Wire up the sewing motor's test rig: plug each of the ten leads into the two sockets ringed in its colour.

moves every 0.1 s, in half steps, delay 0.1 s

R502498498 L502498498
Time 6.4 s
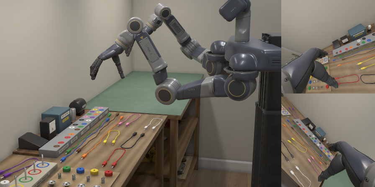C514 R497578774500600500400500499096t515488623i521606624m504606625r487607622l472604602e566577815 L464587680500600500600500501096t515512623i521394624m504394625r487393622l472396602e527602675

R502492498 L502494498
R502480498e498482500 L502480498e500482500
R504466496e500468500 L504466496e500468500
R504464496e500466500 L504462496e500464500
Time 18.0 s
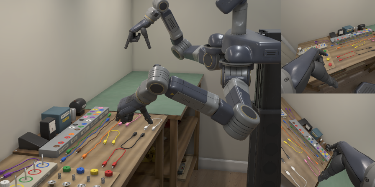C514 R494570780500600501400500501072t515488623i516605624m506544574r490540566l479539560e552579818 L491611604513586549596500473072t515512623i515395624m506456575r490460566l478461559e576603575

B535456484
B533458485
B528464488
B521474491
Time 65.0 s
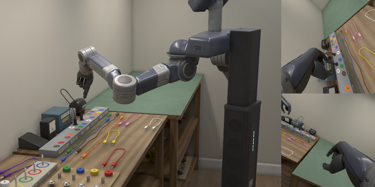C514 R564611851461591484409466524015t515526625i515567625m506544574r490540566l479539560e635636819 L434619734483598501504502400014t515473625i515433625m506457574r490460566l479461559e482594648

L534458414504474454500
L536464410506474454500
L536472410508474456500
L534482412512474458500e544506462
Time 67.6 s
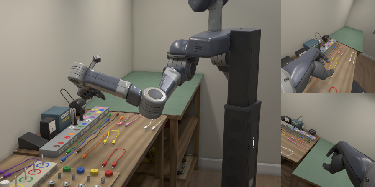C514 R564611851461591484409466524015t515526625i515567625m506544574r490540566l479539560e635636819 L454612690558570541558500418014t515473625i515433625m506457574r490460566l479461559e508603629

B493519501
B489533501
B485544501
B482551501
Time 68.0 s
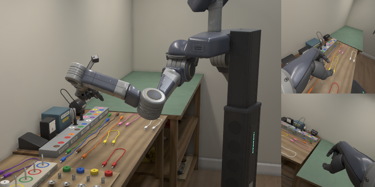C514 R562612842461591483409466524015t515526625i515567625m506544574r490540566l479539560e633636811 L452611681557571541558500418014t515473625i515433625m506457574r490460566l479461559e506603621

B481555502
B481556502
B482552501
B484544501
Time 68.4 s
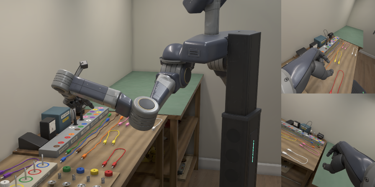C514 R553611815462591484409466523015t515526625i515567625m506544574r490540566l479539560e626636787 L445612654557570542558500419014t515473625i515433625m506457574r490460566l479461559e500603596

B488535501
B492523501
B497510500
hold
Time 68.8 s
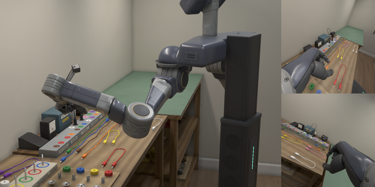C514 R549611800462591484409466523015t515526625i515567625m506544574r490540566l479539560e621636771 L441612639557570542559501419014t515473625i515433625m506457574r490460566l479461559e496603580

hold
hold
hold
hold
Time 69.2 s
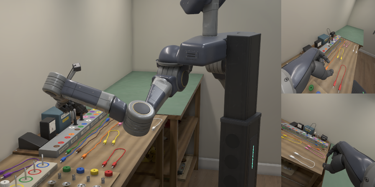C514 R550612802461591483409466523015t515526625i515567625m506544574r490540566l479539560e621636771 L441611641557571542559500419014t515473625i515433625m506457574r490460566l479461559e496603580

hold
hold
hold
hold
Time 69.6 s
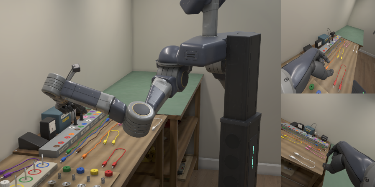C514 R549611801462591483409466523015t515526625i515567625m506544574r490540566l479539560e621636771 L441612640557570542559500419014t515473625i515433625m506457574r490460566l479461559e496603579

R502502498
R498508492496500498500
R486530482490498496500
R474550470484496494500
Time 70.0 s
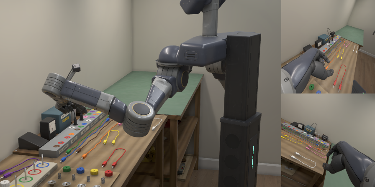C514 R549613800463591481409467524015t515526625i515567625m506544574r490540566l479539560e621636770 L441611640557570542559500419014t515473625i515433625m506457574r490460566l479461559e496603579

R460564452480496490500
R448570436476496490500
R440570428476498490500e464540454
R438566426478498490500e464536452
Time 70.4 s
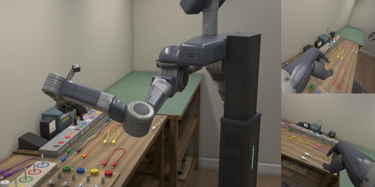C514 R540626790469589467406476525015t515526625i515567625m506544574r490540566l479539560e614644763 L441612640557571542559500419014t515473625i515433625m506457574r490460566l479461559e496603580

R440564424480498492500e460534446
R440566426478500492500
R442570430476500490500
R446574436476500490500
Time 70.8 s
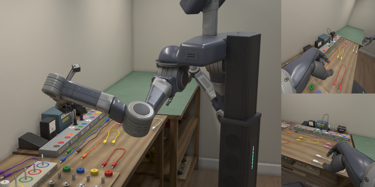C514 R527641773475584452405488527015t515526625i515567625m506544574r490540566l479539560e605652751 L441612640557571542559500419014t515473625i515433625m506457574r490460566l479461559e496603579

R458574450480500492500
R472572466482502494500
R488558482488502496500
R498540494
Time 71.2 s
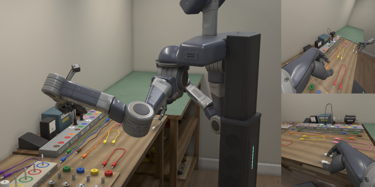C514 R516658760481576437404499529015t515526625i515567625m506544574r490540566l479539560e595656735 L441612640557570542559500419014t515473625i515433625m506457574r490460566l479461559e496603579

R502522500
R504508502
hold
hold
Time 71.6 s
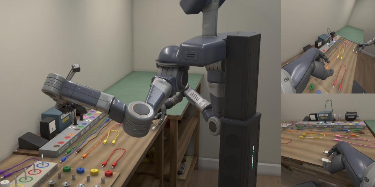C514 R516663760481575437404500529015t515526625i515567625m506544574r490540566l479539560e591657729 L441612640557570542559500419014t515473625i515433625m506457574r490460566l479461559e496603579

hold
R502500500
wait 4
R504500502
hold
hold
hold
R502500500t500501500
R500504498t500504500i500497500
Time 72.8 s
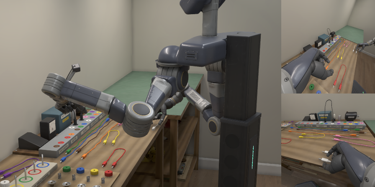C514 R516663760481576437404500529015t515526625i515567625m506544574r490540566l479539560e591657729 L441612640557570542559500419014t515473625i515433625m506457574r490460566l479461559e496603579

R496512496t500509498i501493498r500500499l500500499
R492520494t500503500i500498500r500500501l501500500
R494522494t501508498i501493498m500500499r500500499l500500499
R500520498t500498501i500502501m500500501r500500501l500500501
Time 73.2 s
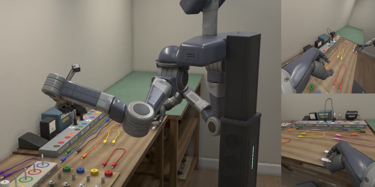C514 R515665760481575437404500529006t515532624i516562624m506544574r490540566l479539559e589657727 L441612640557570542559500419014t515473625i515433625m506457574r490460566l479461559e496603579

R504514500m500500501
Ri499504501m500500501
R502502502t499497500
Rt499503500i500497500
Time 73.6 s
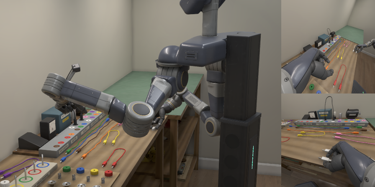C514 R515668759481575437404500529006t516532624i516564625m506544575r490540566l478539560e587657724 L441612640557570542559500419014t515473625i515433625m506457574r490460566l479461559e496603579

hold
Ri500497500
R504502500t498504500i500496500
Rt498504500i500496500
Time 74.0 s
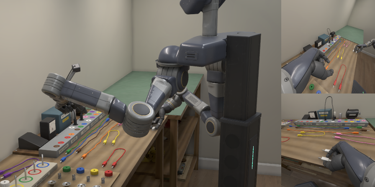C514 R515668759481575437404500529004t517534624i516562625m506544575r490540566l478539560e588657724 L441612640557570542559500419014t515473625i515433625m506457574r490460566l479461559e496603579

Rt498504500i500495500
Rt499505498i501495498r500500499
Rt500515494i502484494m500500497r500500497l501501498
Rt502526488i505475488l501500497
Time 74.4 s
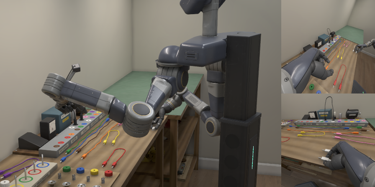C514 R515668759481575437404500529001t517536625i516560626m506544575r490540566l478539560e587657724 L441612640557570542559500419014t515473625i515433625m506457574r490460566l479461559e496603579

Rt502529487i505473487m500500497r500500497l501500497
Rm500500497r500500497l501500497
Rm500500497r500500497
Rm500500497r500500497l500500498
